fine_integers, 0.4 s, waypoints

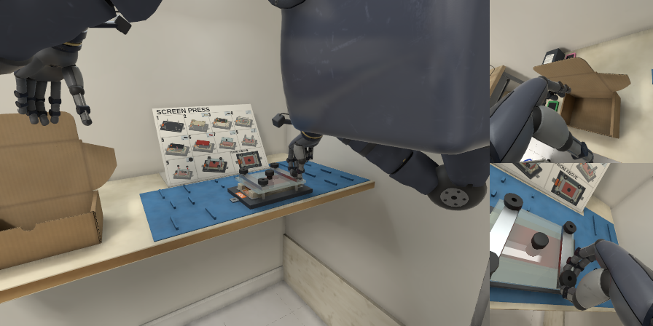R 425 -166 70, 0 0 -100, 94 -33 0, 20, tips 15 29 124, 25 65 125, 6 63 125, -10 43 56, -22 42 51. L 463 374 267, 0 0 -100, -81 -58 0, 96, tips 15 12 123, 21 -106 124, 4 -106 125, -13 -107 122, -28 -104 102. Camera -114 298 301, 85 -45 -27, -48 -88 -3
42472,-16642,7016,-25649,-18107,32,1973,1461,2932,12390,2474,6481,12468,573,6329,12451,-1004,4318,5585,-2184,4188,5112,46251,37441,26703,-27942,14323,-40,9600,1504,1199,12308,2111,-10565,12424,396,-10618,12530,-1255,-10691,12154,-2814,-10437,10222

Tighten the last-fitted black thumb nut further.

42611,-16706,7071,-25707,-18088,33,2346,1454,2653,12415,2453,6711,12482,604,6563,12473,-996,4278,5587,-2134,4147,5145,46304,37507,26641,-27926,14363,-27,9600,1501,1195,12310,2112,-10563,12425,394,-10616,12531,-1257,-10692,12153,-2815,-10436,10223
